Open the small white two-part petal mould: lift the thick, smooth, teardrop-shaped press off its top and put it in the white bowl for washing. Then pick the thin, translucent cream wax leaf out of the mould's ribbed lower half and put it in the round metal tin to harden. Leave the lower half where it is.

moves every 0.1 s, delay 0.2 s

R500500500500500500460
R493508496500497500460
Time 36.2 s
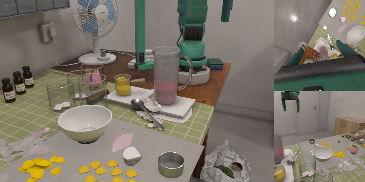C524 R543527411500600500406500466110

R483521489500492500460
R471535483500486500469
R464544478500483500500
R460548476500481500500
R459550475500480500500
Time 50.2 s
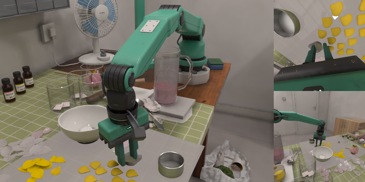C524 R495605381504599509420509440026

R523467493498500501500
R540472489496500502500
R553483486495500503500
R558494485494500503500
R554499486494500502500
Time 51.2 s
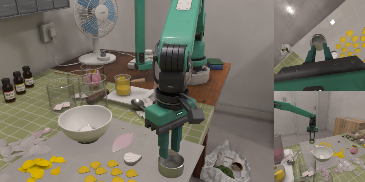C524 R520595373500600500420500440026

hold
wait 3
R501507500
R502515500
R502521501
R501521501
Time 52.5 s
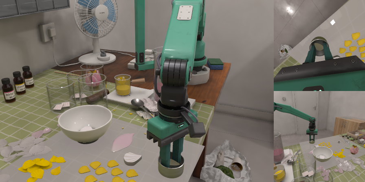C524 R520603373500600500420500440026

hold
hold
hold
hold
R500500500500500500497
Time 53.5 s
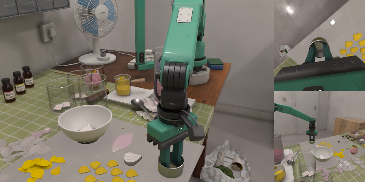C524 R520604373500600500420500440026

R500492500
R500484500
R500474500
R500469500500500500540
R500465500500500500540
R500464500500500500540
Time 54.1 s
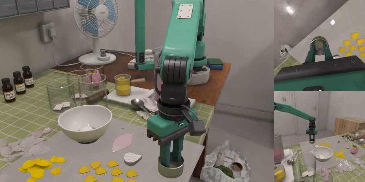C524 R520600373500600500420500440026

R500465500500500500540
R500469500500500500525
R500478500
R500487500
hold
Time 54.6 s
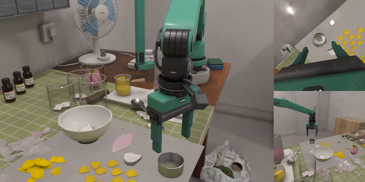C524 R520586373500600500420500440080

hold
hold
hold
hold
hold
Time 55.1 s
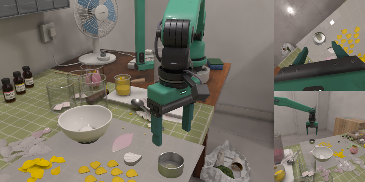C524 R520583373500600500420500440080

hold
R500500500
hold
hold
hold
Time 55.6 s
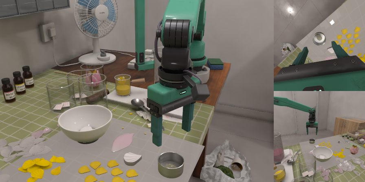C524 R520583373500600500420500440080

done
